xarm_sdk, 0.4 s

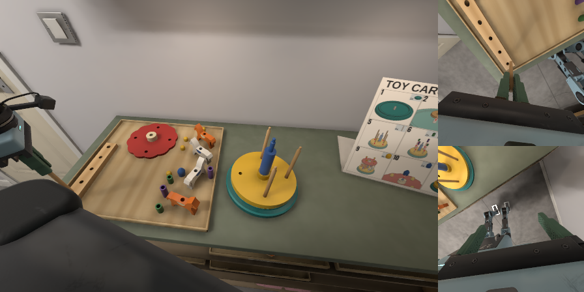R 299 -246 364, 0 0 -100, 0 -100 0, 110. L 248 504 161, 0 1 -100, -49 -87 -1, 9. Base. Head 23 46. Camera 176 32 490, 64 27 -72, 39 -92 0
right.set_servo_cartesian([299.5, -246.0, 364.3, -180.0, 0.0, 0.0])
right.set_gripper_position(850)
left.set_servo_cartesian([247.6, 503.8, 161.3, -179.6, 0.1, -29.1])
left.set_gripper_position(69)
base.move(0.0, 0.0, 0.0)
head.move(22.9, 45.9)

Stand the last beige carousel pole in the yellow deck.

right.set_servo_cartesian([299.8, -246.2, 364.0, -180.0, 0.0, 0.0])
left.set_servo_cartesian([299.6, 417.2, 178.7, -179.8, 0.2, -29.1])
left.set_gripper_position(0)
